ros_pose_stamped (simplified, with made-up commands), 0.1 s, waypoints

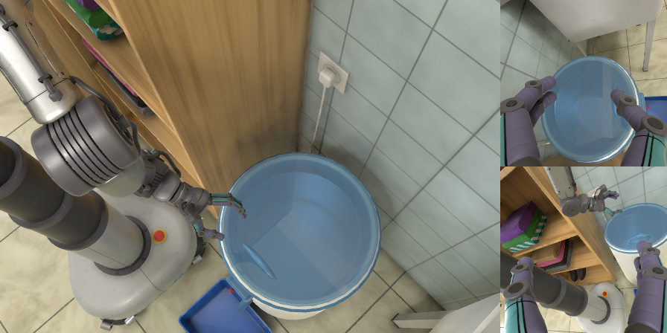R 305 -83 1055, -23 91 -35, 91 8 -40, 83, tips 0 -50 96, 8 49 97, -8 49 97. L 334 237 884, 74 31 -59, -1 -88 -47, 46, tips 0 29 96, 8 -28 97, -8 -28 97. Camera 521 172 1643, -30 20 -93, 67 74 -6
right_pose: {position: {x: 0.3045, y: -0.0831, z: 1.0550}, orientation: {x: -0.635, y: -0.523, z: -0.242, w: 0.515}}
right_gripper: {position: 0.0832}
right_thumb: {thumb_x: 0.0000, thumb_y: -0.0498, thumb_z: 0.0961}
right_index: {index_x: 0.0076, index_y: 0.0490, index_z: 0.0969}
right_middle: {middle_x: -0.0076, middle_y: 0.0490, middle_z: 0.0969}
left_pose: {position: {x: 0.3341, y: 0.2368, z: 0.8845}, orientation: {x: -0.886, y: 0.102, z: -0.394, w: 0.222}}
left_gripper: {position: 0.0461}
left_thumb: {thumb_x: 0.0000, thumb_y: 0.0291, thumb_z: 0.0958}
left_index: {index_x: 0.0076, index_y: -0.0283, index_z: 0.0970}
left_middle: {middle_x: -0.0076, middle_y: -0.0283, middle_z: 0.0970}

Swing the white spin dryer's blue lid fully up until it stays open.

right_pose: {position: {x: 0.3044, y: -0.0831, z: 1.0342}, orientation: {x: -0.635, y: -0.523, z: -0.242, w: 0.515}}
left_pose: {position: {x: 0.3340, y: 0.2367, z: 0.8635}, orientation: {x: -0.888, y: 0.100, z: -0.390, w: 0.221}}
left_gripper: {position: 0.0468}
left_index: {index_x: 0.0076, index_y: -0.0286, index_z: 0.0970}
left_middle: {middle_x: -0.0076, middle_y: -0.0286, middle_z: 0.0970}
